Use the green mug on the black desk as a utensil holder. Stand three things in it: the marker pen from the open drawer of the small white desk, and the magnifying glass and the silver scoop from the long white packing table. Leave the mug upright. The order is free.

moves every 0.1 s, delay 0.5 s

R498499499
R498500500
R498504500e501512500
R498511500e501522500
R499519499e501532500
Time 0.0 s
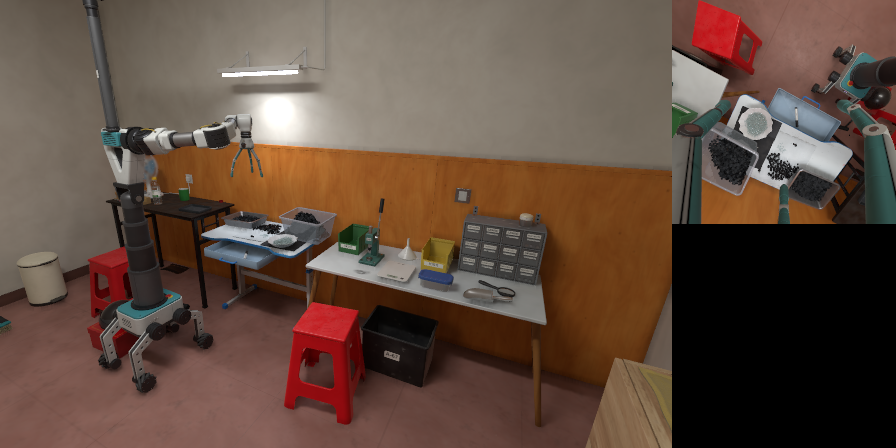C518 R375589743500600500413500549175t500404700i583548700m417548700e363529653

R499525499e501537500
R499530500e501540500
R498535500e501541499
R498534500e501539499
R499531499e501537499
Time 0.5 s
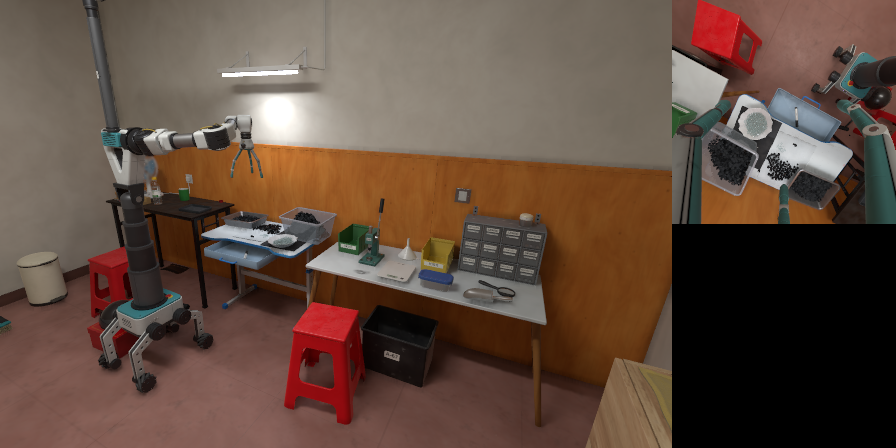C518 R375590744500600500413500549175t500404700i583548700m417548700e363532654

R499529499e501535499
R498528500e501535500
R498528500e501534500
R498528500e501534500
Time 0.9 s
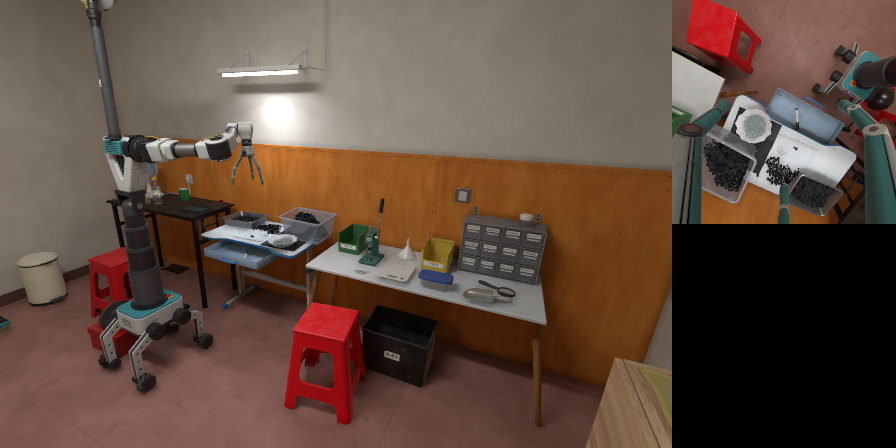C518 R375601744500600500413500548175t500404700i583548700m417548700e363544654

R498528500e501533500
R498528500e501533500
R499528500e501533500
R499528499e501533500
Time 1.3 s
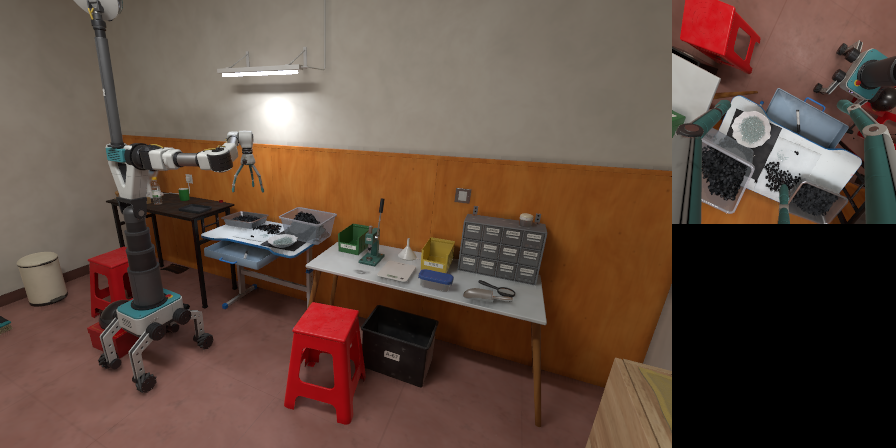C518 R375612743500600500413500549175t500404700i583548700m417548700e364557654

R499527499e501533500
R498525499e501532500
R498521500e502531500
R498516499e501526500
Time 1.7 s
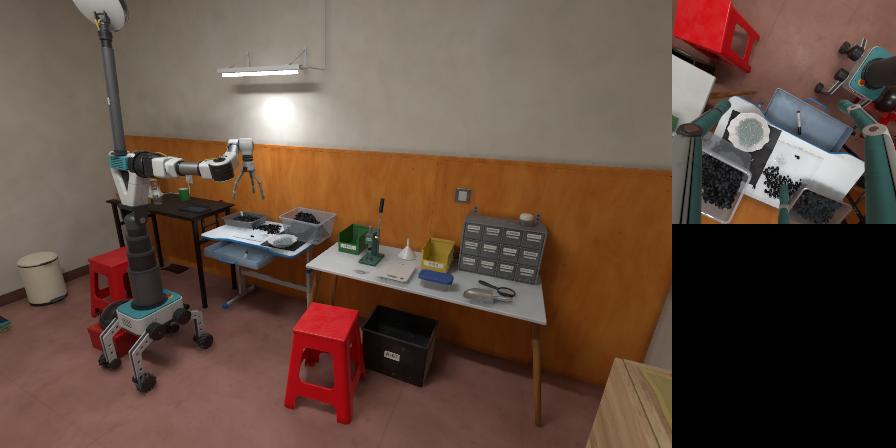C518 R375622744500600500413500548175t500404700i583548700m417548700e364568655

Re500517500
hold
hold
hold
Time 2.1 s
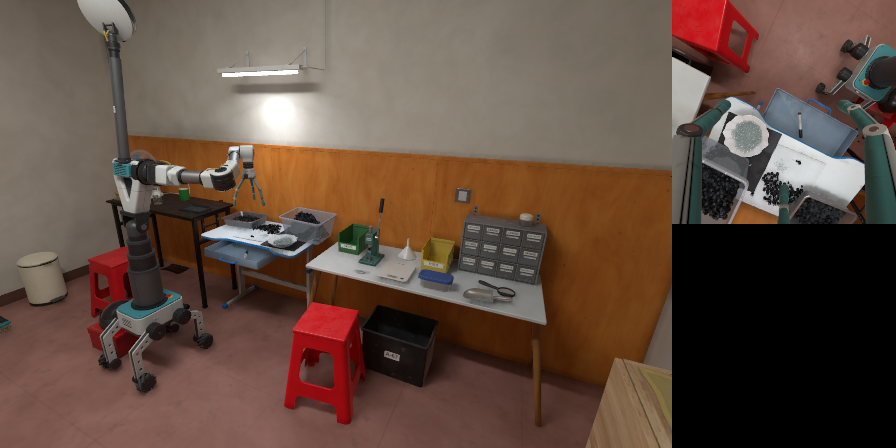C518 R375632744500600500413500549175t500404700i583548700m417548700e365579655

hold
hold
hold
R509503502502509499500t500503500i498499500m502499500
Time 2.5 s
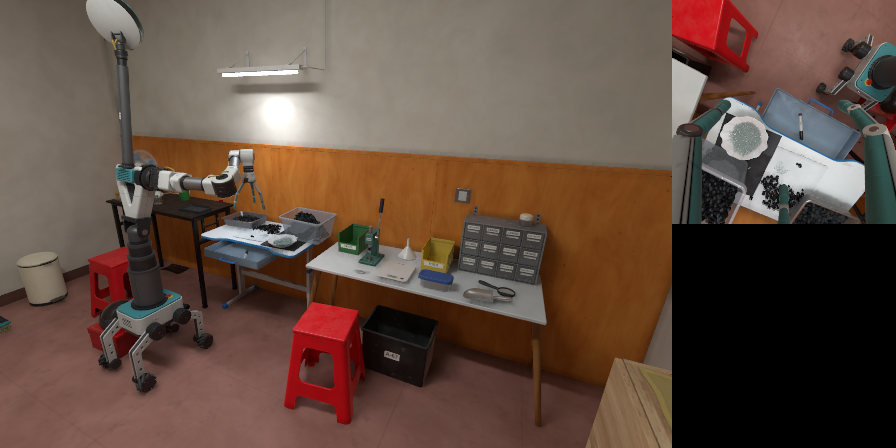C518 R375636743500600500413500549175t500404700i583548700m417548700e365586655

R520507504504519499500t500508500i493496500m507496500
R535513507507532498500t500512500i490494500m510494500
R546517509510541498500t500511500i490494500m510494500
R553521511511547498500t500511500i491495500m509495500
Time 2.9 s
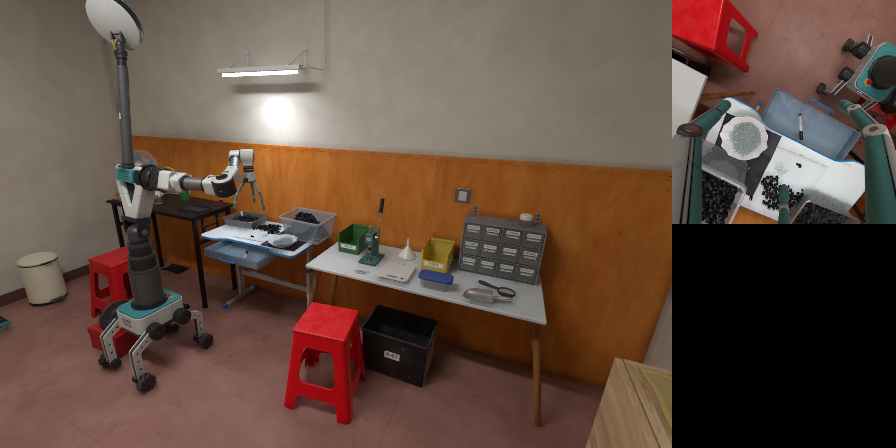C518 R375636743500600500413500549175t500404700i583548700m417548700e365586655

R557522511513550498500t500511500i490495500m510495500
R558522511513552499500t500511500i491495500m509495500
R558522511514552500500t500511500i491494500m509494500
R557522512515552501500t500511500i491494500m509494500
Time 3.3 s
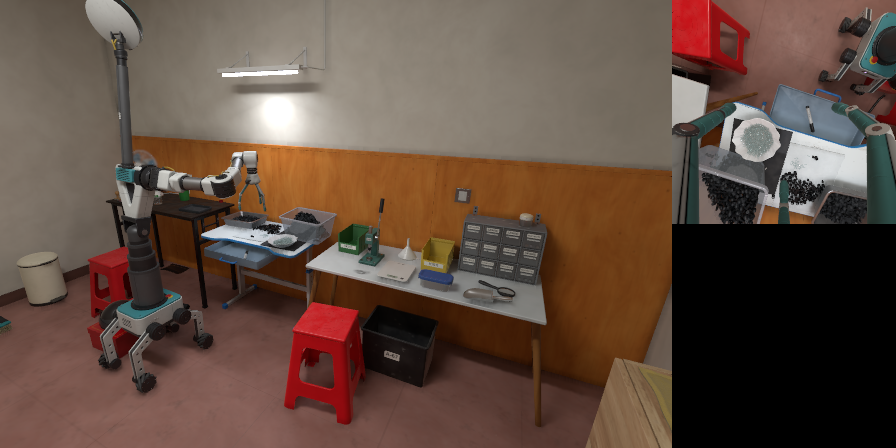C518 R383639745502600505427498568158t500415700i574543700m426543700e365586654

R557522512516551501500t500511500i490494500m510494500
R555521512516549502500t500511500i490495500m510495500
R551519511516545502500t500511500i490495500m510495500
R541516509514537502500t500511500i490494500m510494500
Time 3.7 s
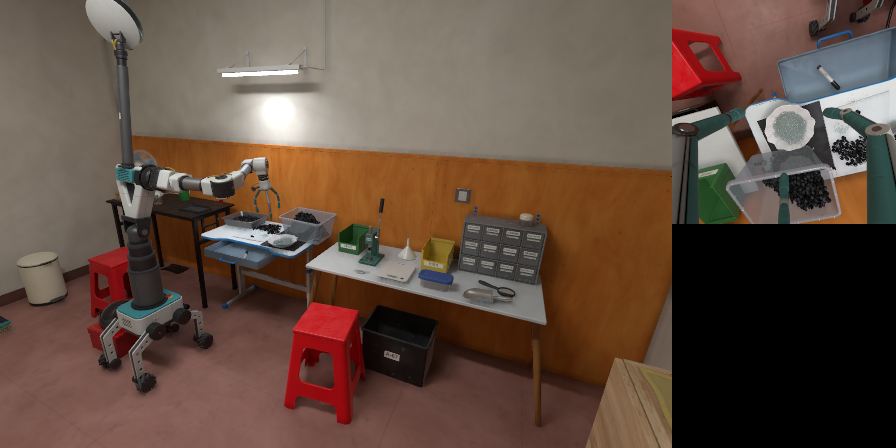C518 R400646749508599515470488595133t500427700i563537700m437537700e364587653

R531512507511528501500t500512500i490494500m510494500
R517506504507517500500t500512500i490494500m510494500
Rt500512500i490494500m510494500
Rt500512500i489494500m511494500
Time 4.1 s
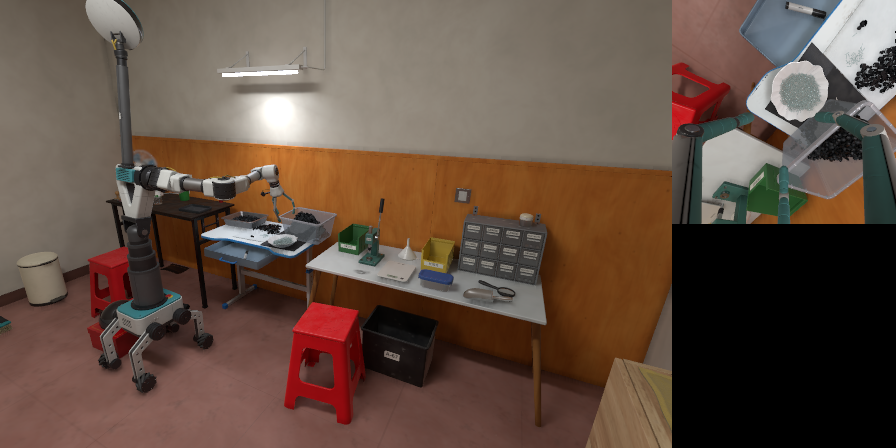C518 R424654754519595525535470589102t500444700i550529700m450529700e365589655

Rt500512500i489494500m511494500
Rt500506500i490494500m510494500
Rt500505500i495497500m505497500
Rt500504499i496498499m504498499
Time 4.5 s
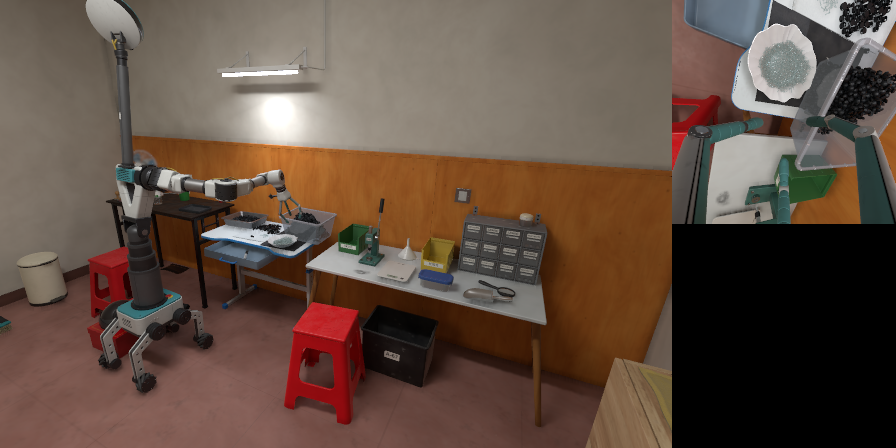C518 R435659757526592529561461569072t500459700i537522700m462522700e366592658

Rt500502500i499499500m501499500
R497497500
hold
hold
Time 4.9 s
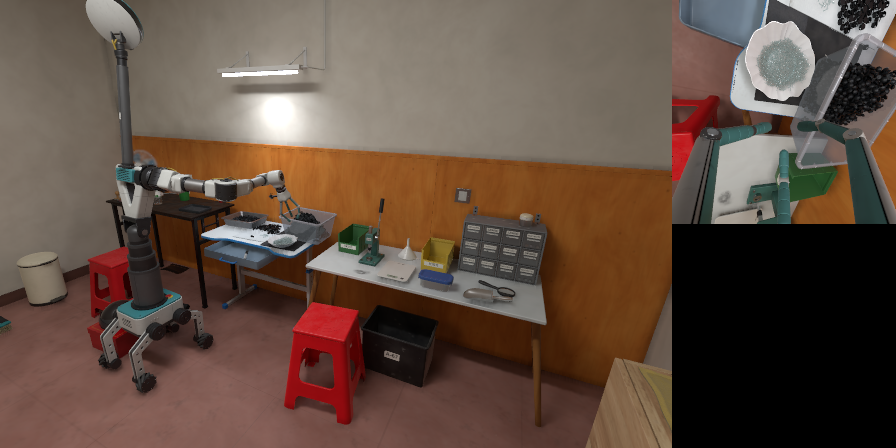C518 R435659757526592529561461569044t500472700i524514700m475514700e366592657

hold
hold
B500499500
R498498499 B499496500
B497491499
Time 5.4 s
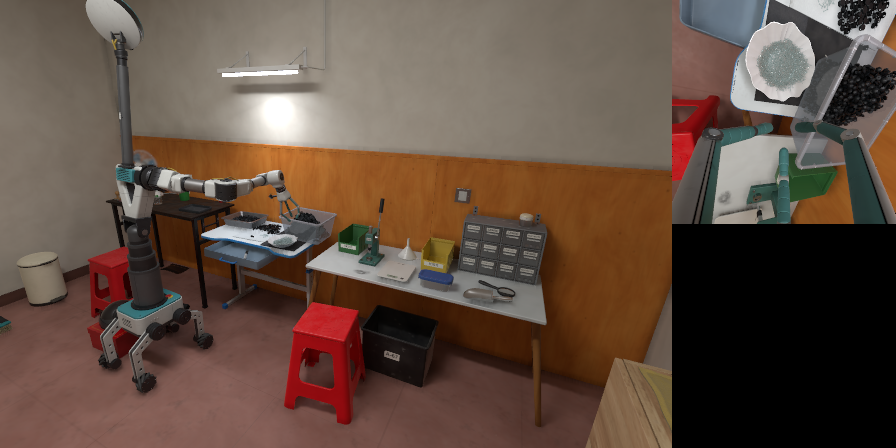C518 R434658757526592529561461569039t500474700i523513700m477513700e366592657

B495485498
B493479497
B491473497
B490468497
B489464496
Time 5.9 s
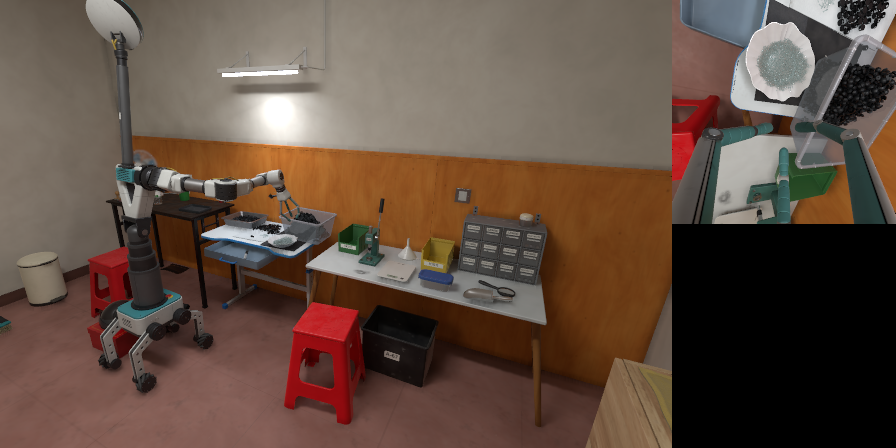C518 R435658757526592529561461569039t500474700i523513700m477513700e366592657

B487460495
B485456494
R498497500500500500500 B484451494
R499498500 B483447494
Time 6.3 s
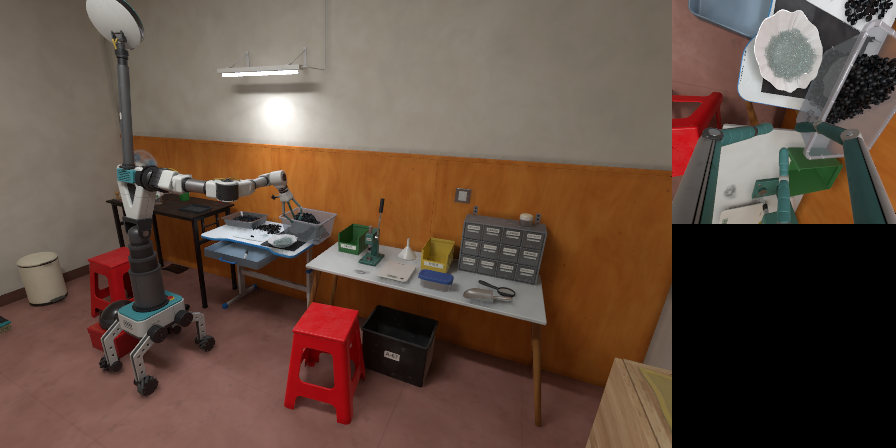C518 R441658749527592529562461568039t500474700i523513700m477513700e372592649

B481443494
B480441493
B479438492
B479436492
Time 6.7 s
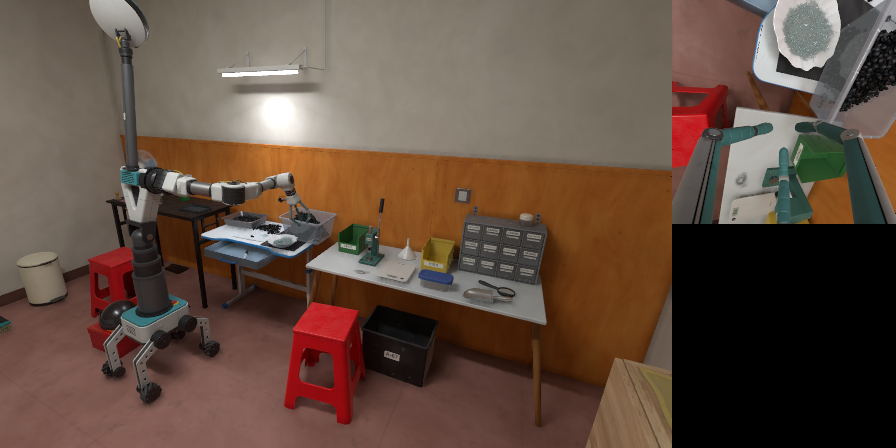C518 R454658733527592529563461567039t500474700i523513700m477513700e383592634

B479434492
B478433492
B477432492
B477431492
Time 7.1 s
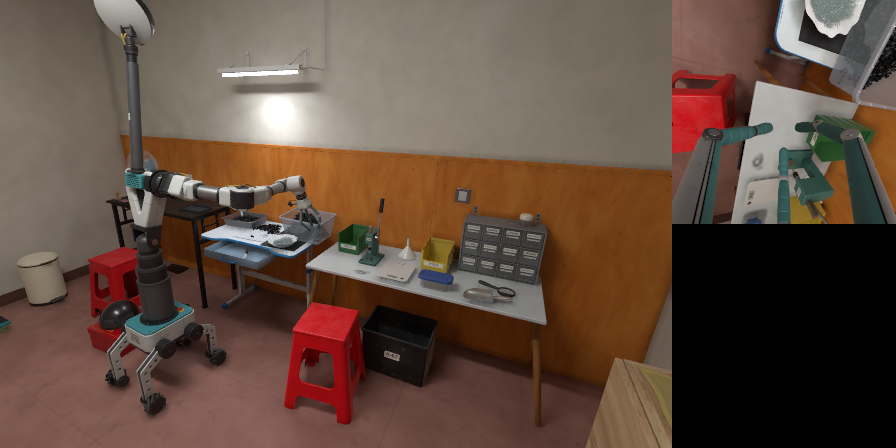C518 R471658710527592528564461566039t500474700i523513700m477513700e399592613

B478431492
B478431492
B478433492
B478434492
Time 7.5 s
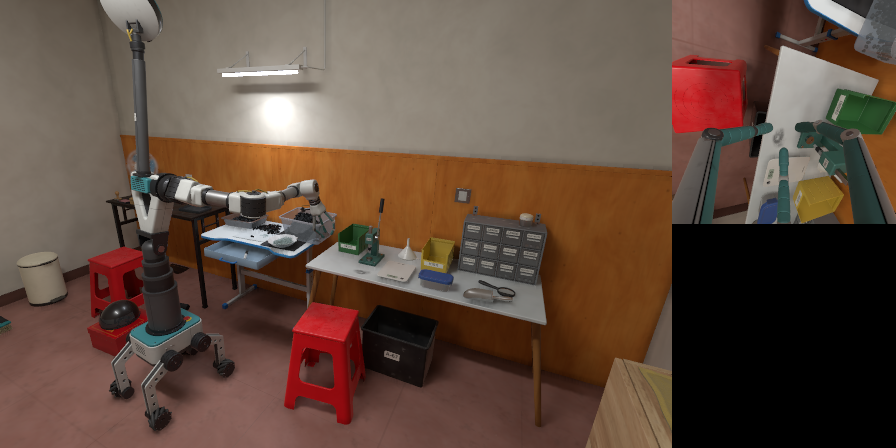C518 R491658683528592527565461565039t500474700i523513700m477513700e416592588

B479436492
B479438493
B480441493
B482444493
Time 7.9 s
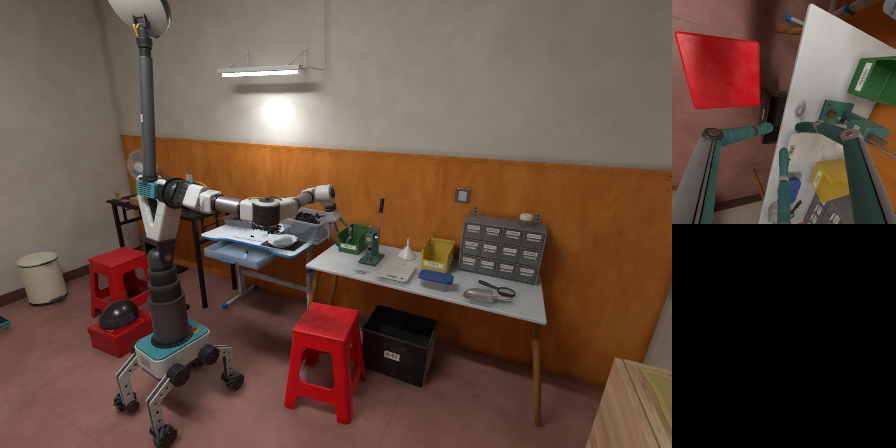C518 R511658654528592527567461563039t500474700i523513700m477513700e434592561

B483448494
B484452494
B485456495
B487460495
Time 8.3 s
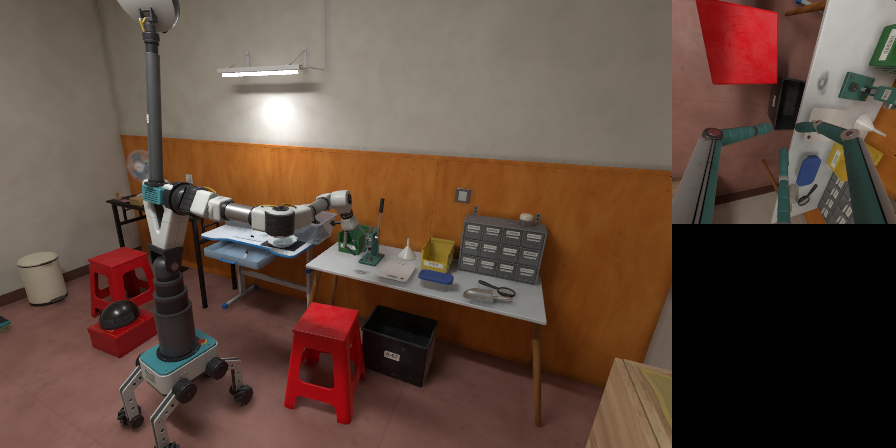C518 R530658626529592526568461562039t500474700i523513700m477513700e450592535

B489465496
R498498500 B491470496
B492475497
B493480498
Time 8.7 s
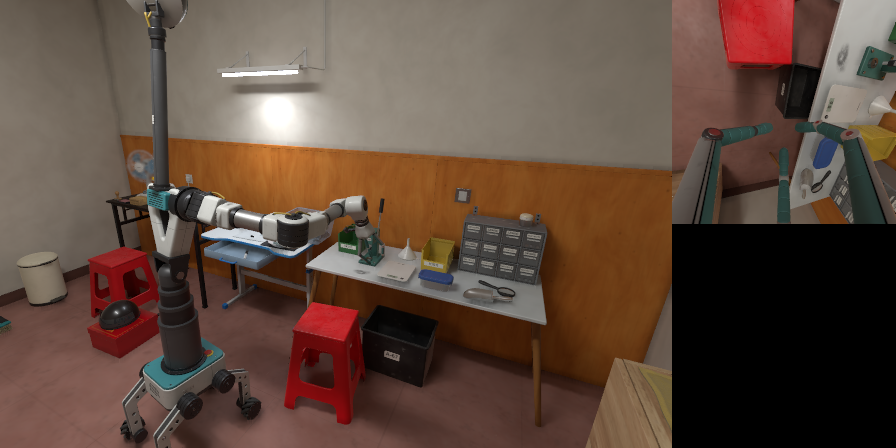C518 R544658603529592526570461560039t500474700i523513700m477513700e463592513

B495486498
B497491499
hold
B500497501
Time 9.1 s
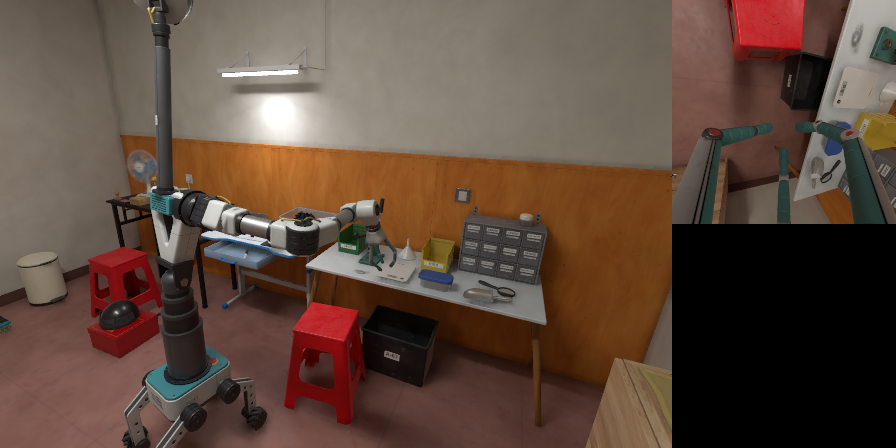C518 R554658587530592525570461559039t500474700i523513700m477513700e472592498

B500493503
B500486506
B500480508
B500474509
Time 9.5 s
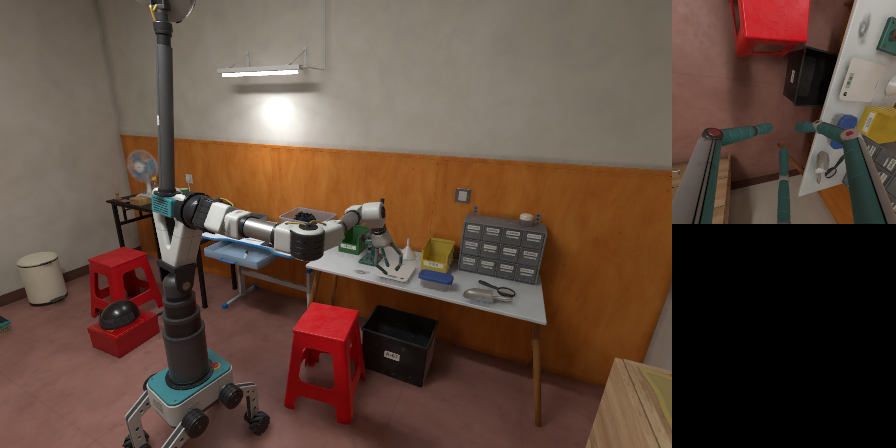C518 R558658580530592525571461559039t500474700i523513700m477513700e475592491

B499469512
B499465514
B499462516
B500457517
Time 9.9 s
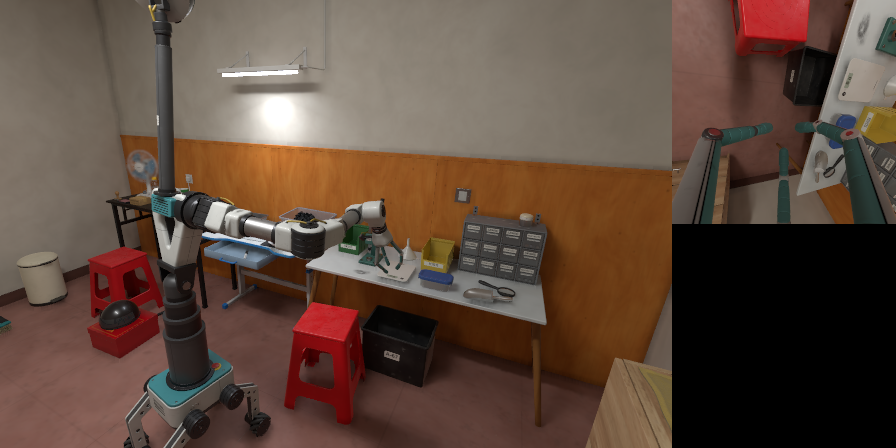C518 R559657581530592525570461560039t500474700i523513700m477513700e478592491

B499453519
B499449520
B499445522
B500441523
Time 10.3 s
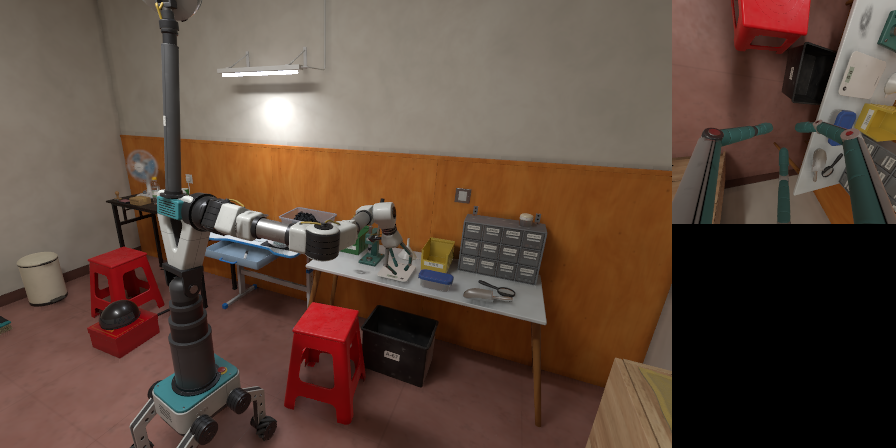C518 R569658580529592526568461562039t500474700i523513700m477513700e490592488

B500439524
B500437525
B499435526
B499433527
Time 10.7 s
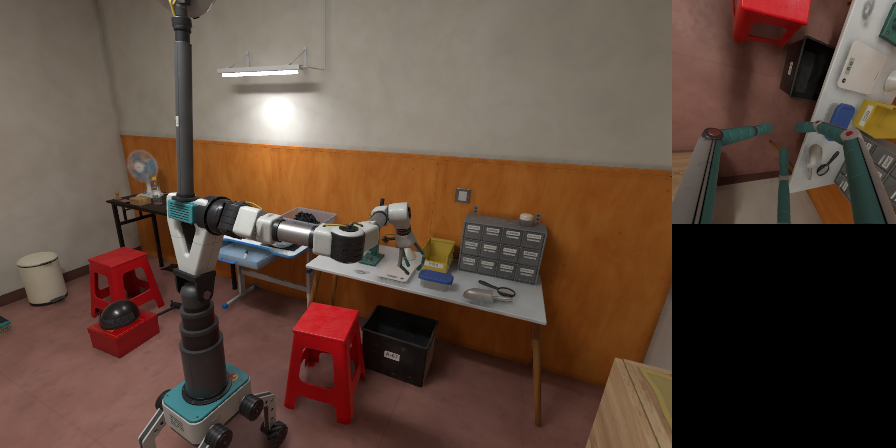C518 R582658580528592528565461566039t500474700i523513700m477513700e509592484

B500432527
B500432527
B500432527
B500432527
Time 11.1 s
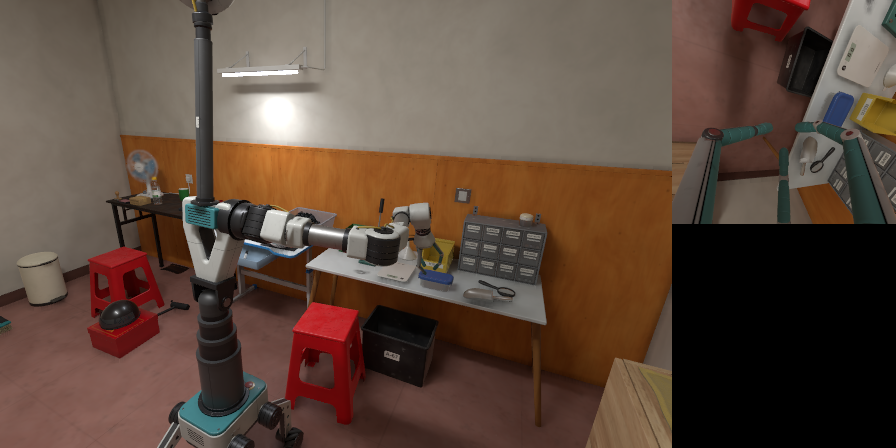C518 R601658582525592530560461570039t500474700i523513700m477513700e534592481

B500433527
B499434526
B499436526
B499438525
